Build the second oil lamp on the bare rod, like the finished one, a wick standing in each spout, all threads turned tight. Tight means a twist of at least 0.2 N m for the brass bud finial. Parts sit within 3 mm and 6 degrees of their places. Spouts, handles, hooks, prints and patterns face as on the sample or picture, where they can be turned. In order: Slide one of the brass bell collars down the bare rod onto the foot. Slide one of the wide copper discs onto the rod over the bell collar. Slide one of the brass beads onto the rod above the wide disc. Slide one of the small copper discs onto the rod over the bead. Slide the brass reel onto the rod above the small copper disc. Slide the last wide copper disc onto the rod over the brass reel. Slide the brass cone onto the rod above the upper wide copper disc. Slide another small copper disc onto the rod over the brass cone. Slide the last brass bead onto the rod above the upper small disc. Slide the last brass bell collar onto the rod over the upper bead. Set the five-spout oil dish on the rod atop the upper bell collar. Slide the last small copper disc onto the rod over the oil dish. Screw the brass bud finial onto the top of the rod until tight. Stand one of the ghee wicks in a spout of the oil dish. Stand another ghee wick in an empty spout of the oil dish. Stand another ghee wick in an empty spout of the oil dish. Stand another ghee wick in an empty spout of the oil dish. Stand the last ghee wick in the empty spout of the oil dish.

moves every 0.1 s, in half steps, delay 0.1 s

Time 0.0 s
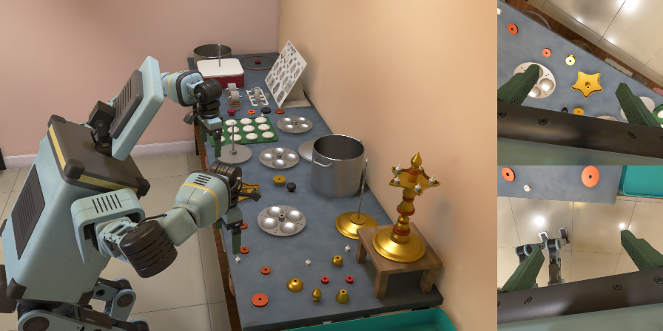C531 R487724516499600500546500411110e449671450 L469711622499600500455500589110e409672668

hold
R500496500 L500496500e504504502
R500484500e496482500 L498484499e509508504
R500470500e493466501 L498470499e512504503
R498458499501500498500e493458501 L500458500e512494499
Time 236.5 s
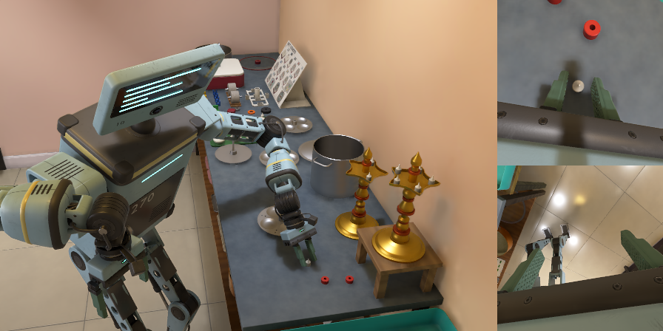C531 R436693436499600500445500416110e359635439 L553781552534581452418501443034e522709650

hold
L500500500500500500497
hold
L500500500500500500497
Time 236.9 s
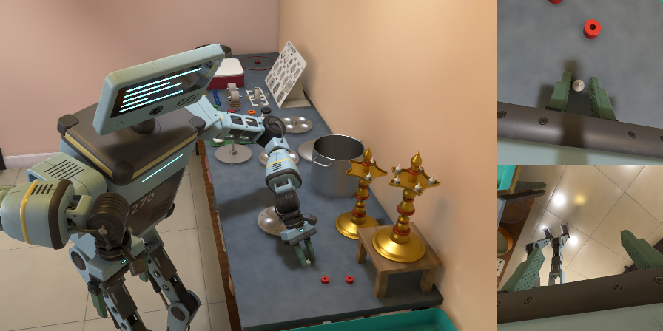C531 R436693436499600500445500416110e359635439 L553781552534581452418501443027e522709650

hold
L500500500500500500497
hold
L500500500500500500497
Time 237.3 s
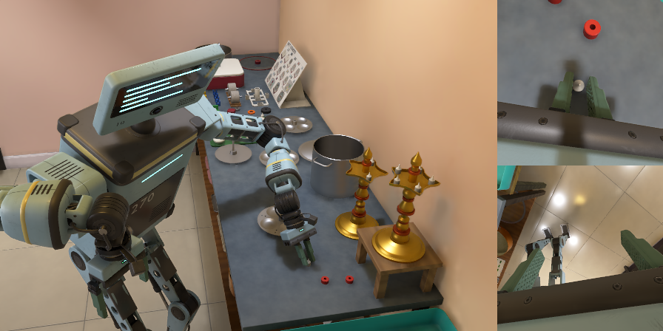C531 R436693436499600500445500416110e359635439 L553781552534581452418501443021e522709650

hold
L500500500500500500497
hold
hold
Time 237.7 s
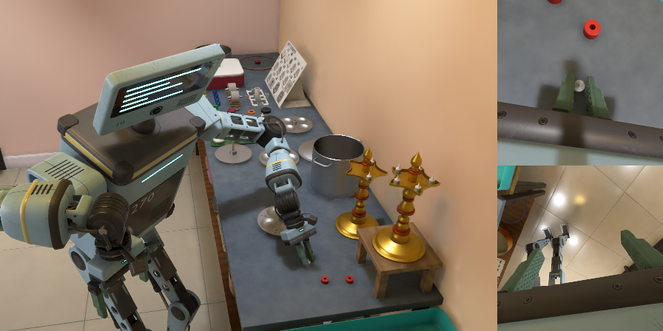C531 R436693436499600500445500416110e359635439 L553781552534581452418501443016e522709650

L500496500
L500476500
L502452501
L507426503500490500500
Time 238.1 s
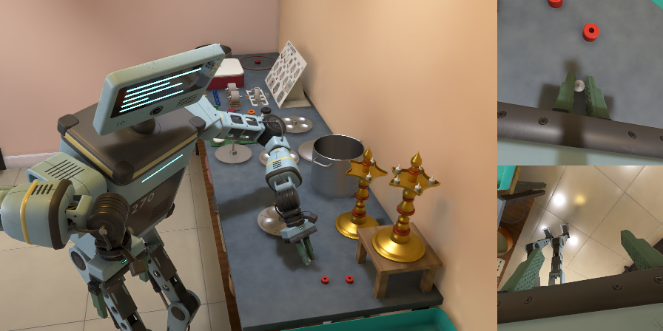C531 R436693436499600500445500416110e359635439 L553776552534581452418501443016e523707651

L514408508500478500500e508464512
L517406510499470502500e508466506
L522412514500464500500e508474501
L527416518500462500500
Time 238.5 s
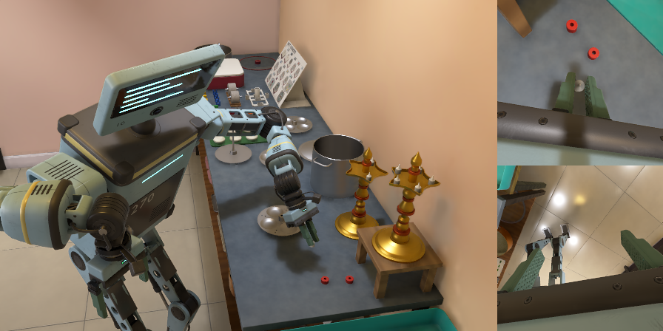C531 R436693436500600500445500416110e359635440 L557755555543581460432500427016e524700653

L531424523500462500500
L537428525500462500500
L539434526500462500500
L542436529500462500500
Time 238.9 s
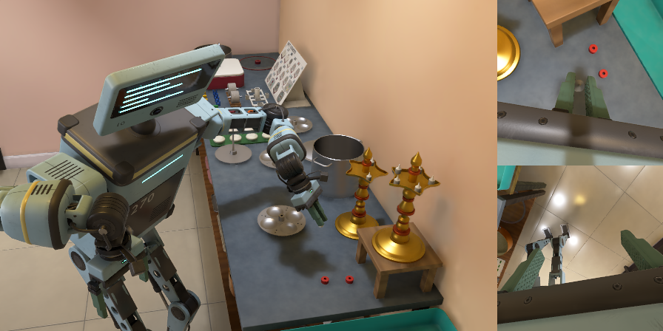C531 R436693436499600500445500416110e359635439 L565739561553581474456500410016e526696651

L545440531500464500500
L548442535500464500500
L549444537500462500500e511478485
L549446537500462500500
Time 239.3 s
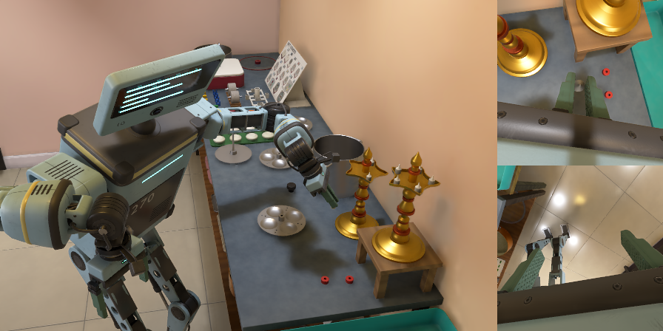C531 R436693436499600500445500416110e359635439 L574728567557581488479500402016e528694649

L549448537501462498500
L549450537501462498500
L551446538500462500500
L549446537500462500500
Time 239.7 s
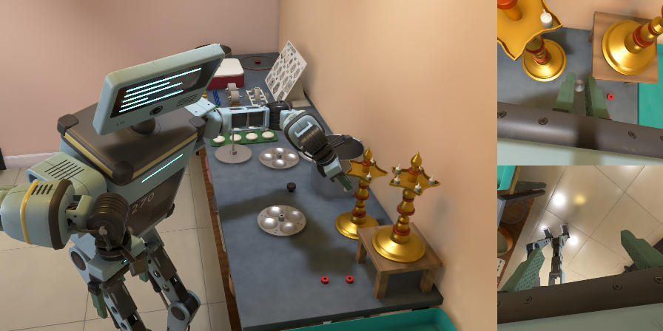C531 R436693436499600500445500416110e359634439 L585716575559581505508500400016e530690645

L548448539501462498500
L547448538501462498500
L547448538500462500500
L547450536500462500500e514470464
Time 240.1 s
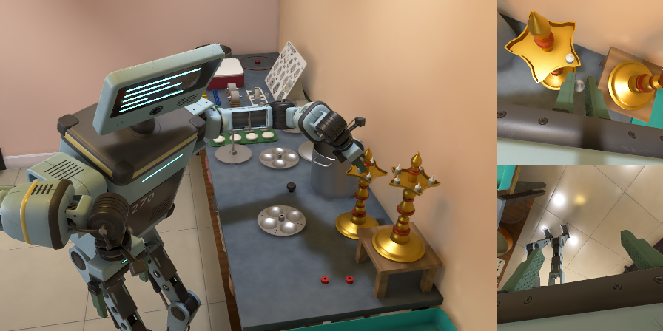C531 R436693436499600500445500416110e359634439 L597703585554581523540500408016e534685637

L545454536501462498500e512456468
L542462534501464498500e509450469
L539468535501462498500e506454468
L536474531501462498500e506458461
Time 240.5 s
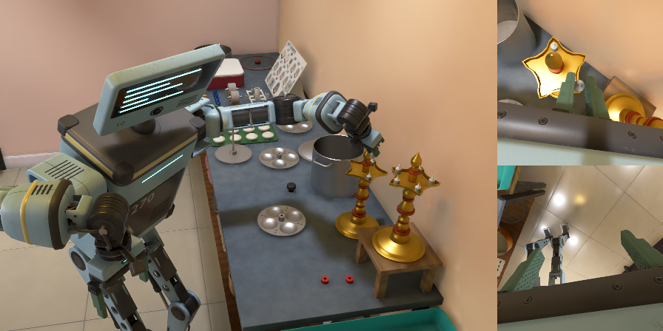C531 R436693436500600500445500416110e359634440 L606694593545581538565500424016e536675629

L534486528500462500500
L528500526500464500500
L525512522501464498500e502484455
L520530520501462498500
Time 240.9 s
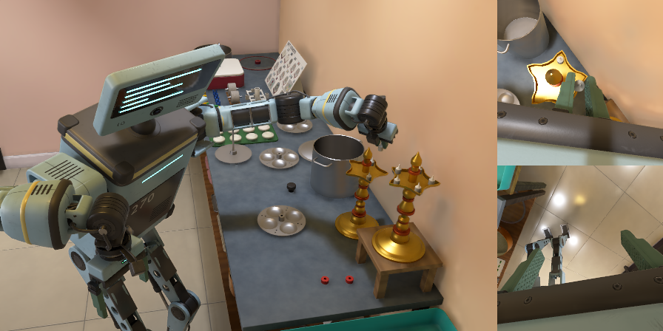C531 R436693436499600500445500416110e359635439 L613694598532581549584500445016e538670619

L515540515499464497500
L512560512500468500500
L510564511500476500500
L504560506500486500500
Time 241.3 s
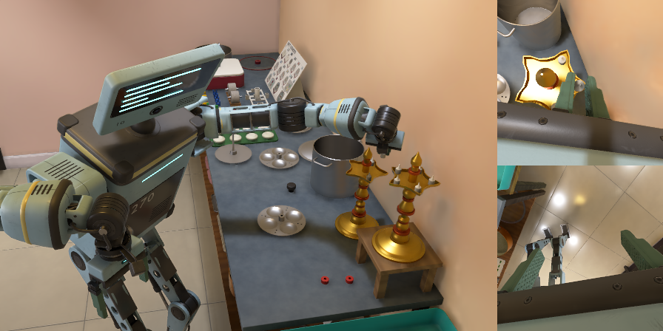C531 R436693436499600500445500416110e359634439 L615704601520581555594500466016e539672610

L502546501
L500526500
hold
hold
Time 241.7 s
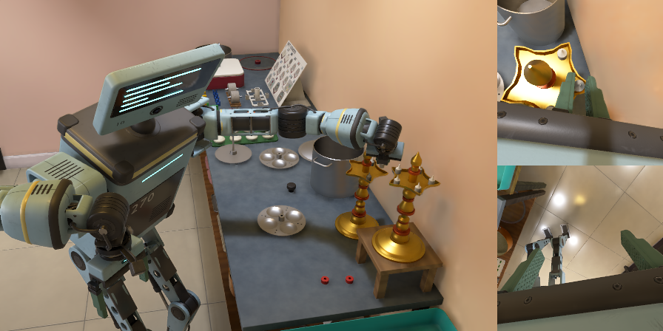C531 R436693436499600500445500416110e359634439 L616712601518581556595500469016e539676608

hold
L502514501
L504528502
L503530503
L501526503
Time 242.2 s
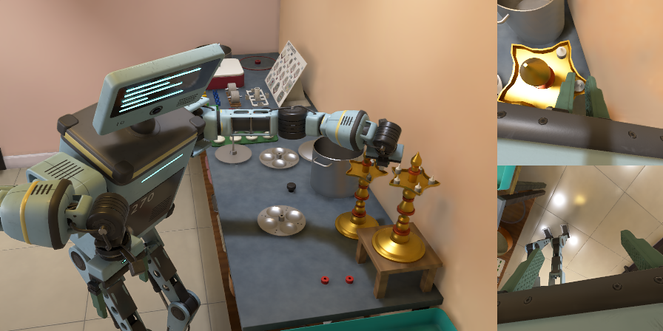C531 R436693436499600500445500416110e359634439 L616715602518581556595500469016e539678608

L502520501
L500516500
hold
L500506500500500500511
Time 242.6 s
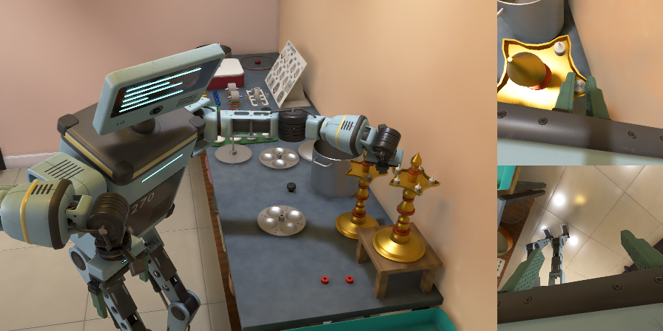C531 R436693436499600500445500416110e359634439 L616720602518581556595500469016e539680608

hold
hold
hold
hold
hold
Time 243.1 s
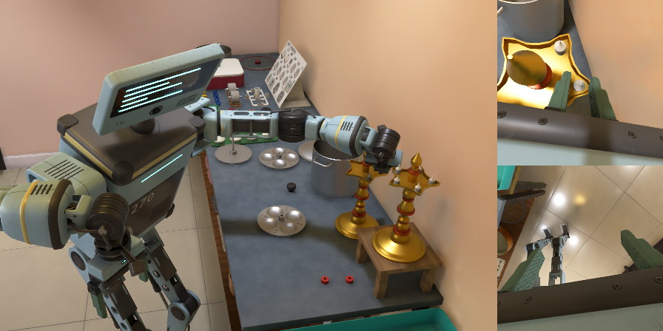C531 R436693436499600500445500416110e359634439 L616720602518581556595500469027e539680608

L502480501
L503458503
L508446517503500499500
L512448536
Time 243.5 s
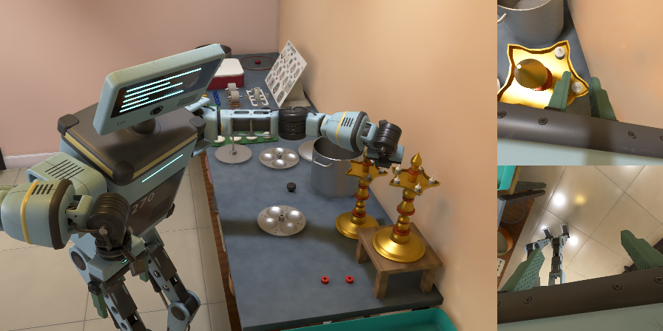C531 R436693436499600500445500416110e359634439 L617713603519580557595500469027e539676608

L513456565503500499500
L508468587503500499500
L490486592
L467500590499500502500
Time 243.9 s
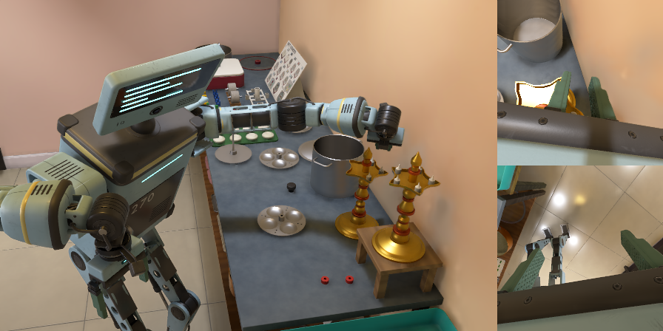C531 R436693436499600500445500416110e359634439 L619706617519579558595500469027e539673614

L452510588497500501500
L447514586495500502500
L445516585495500502500
L445516585495500502500
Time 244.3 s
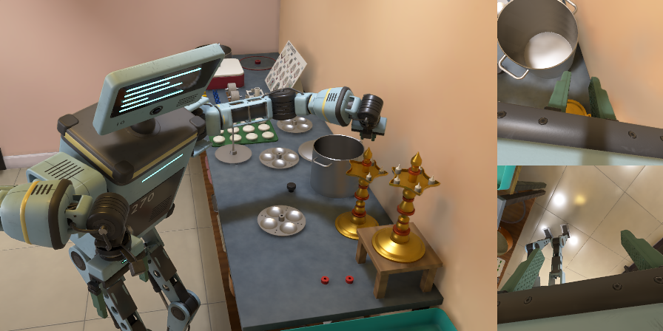C531 R436693436499600500445500416110e359635439 L607708639519581555595499469027e530677646

L445514585495500502500
L444514587495498502500
L445514585495498502500
L445516585495500502500
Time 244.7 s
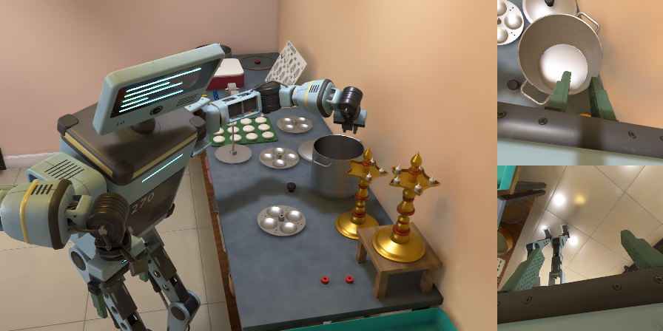C531 R436693436499600500445500416110e359635439 L596711656518583553595499469027e521679661

L443518584497500503500
L440518581497498503500
L438520580495498502500
L436524579495498502500e424502552
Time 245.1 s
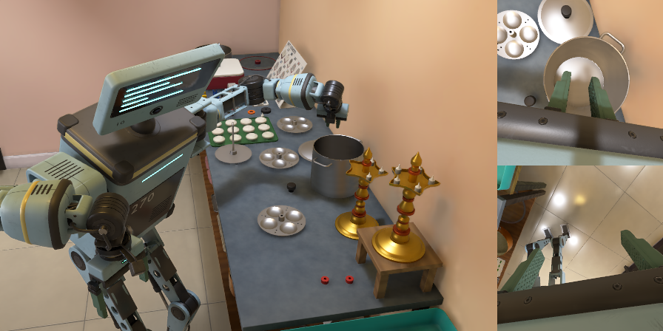C531 R436693436499600500445500416110e359635439 L583715674517585550595499470027e506679676

L434528576495496502500e426508544
L432530570495494502500
L429532567495494502500
L427534566496494500500
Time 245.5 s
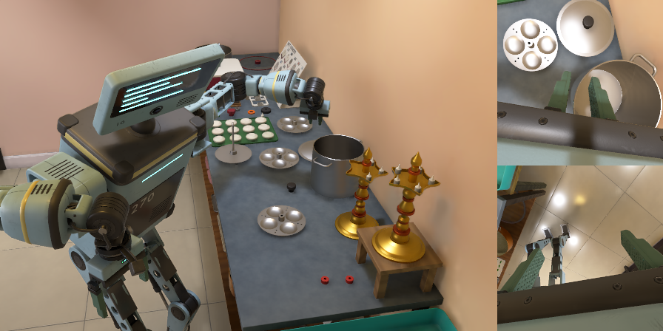C531 R436693436499600500445500416110e359635439 L566722693513587547596500473027e485679688

L426536563496492500500
L424540558497492503500e426504518
L423542555497490501500e424508514
L422544553496490500500e425506511
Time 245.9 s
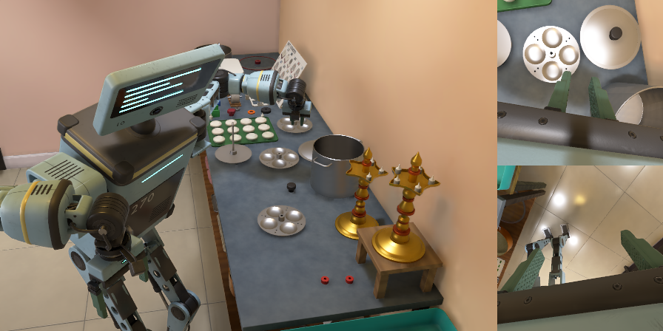C531 R436693436499600500445500416110e359635439 L549731706510588546598499480027e468679692

L422544553495490502500e431506507
L421544550497490503500e433506503
L423544549497490501500e436506500
L427540546496492500500e440506497
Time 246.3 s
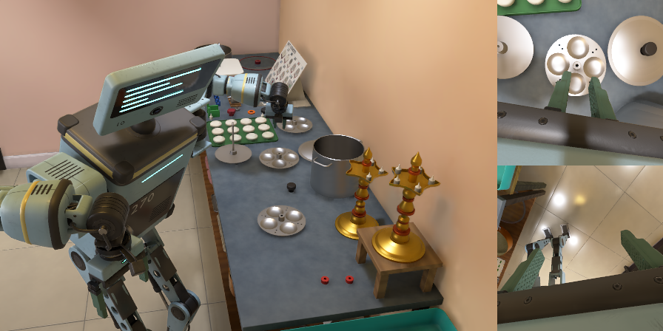C531 R436693436499600500445500416110e359635439 L532740717506590544599500487027e452680693

L442532538497494501500e453506497
L460522526498496499500e469506497
L481512513500496500500
hold
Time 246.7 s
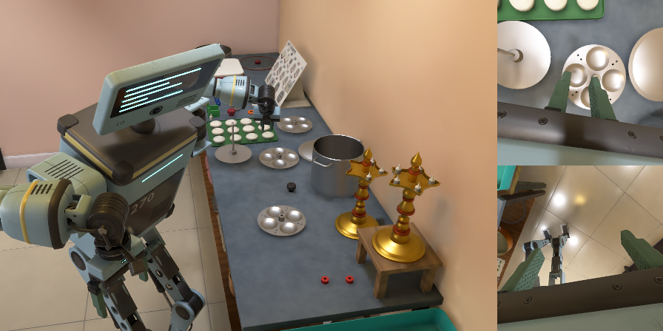C531 R436693436499600500445500416110e359635439 L523746724505590542600499491027e445682692

hold
hold
B498502499
B494507498
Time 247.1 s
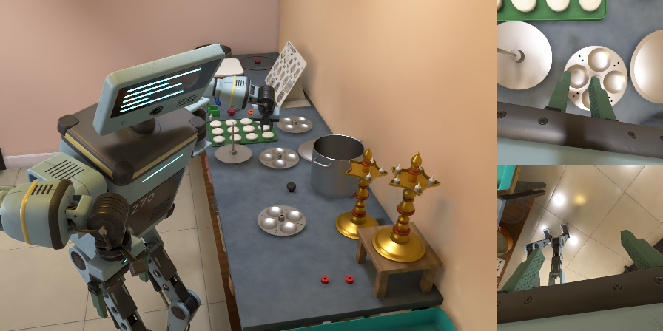C531 R436693436499600500445500416110e359635440 L523746724504590543600500491027e445682693

B489512497
B484517496
B480521495
B476525494
